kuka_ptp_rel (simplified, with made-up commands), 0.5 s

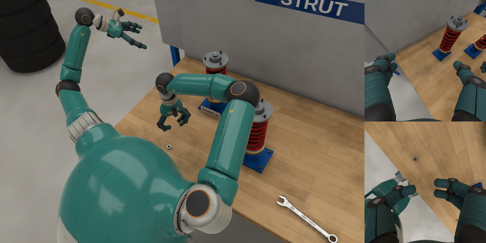R joints 134 18 -90 94 -73 75 -56, 355 140 168, -2 -2 -100, 92 -40 -1, 32, tips 0 -26 130, 12 24 130, -12 24 130. L joints 41 76 37 96 -84 91 -108, 524 443 383, 65 -45 -61, -57 -82 -1, 118, tips 0 68 145, 12 -67 146, -12 -67 147. Torso joints 382. Base. Camera -118 -428 1076, 43 47 -77, 63 -76 -12

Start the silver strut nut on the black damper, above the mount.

R: PTP_REL {A1 -5.95, A2 -11.21, A3 -6.71, A4 -6.07, A5 -8.16, A6 -7.12, A7 4.65}
R: GRIP(32.4)
L: PTP_REL {A1 0.03, A2 0.06, A3 0.09, A4 -0.02, A5 0.05, A6 0.05, A7 0.01}
L: GRIP(117.9)
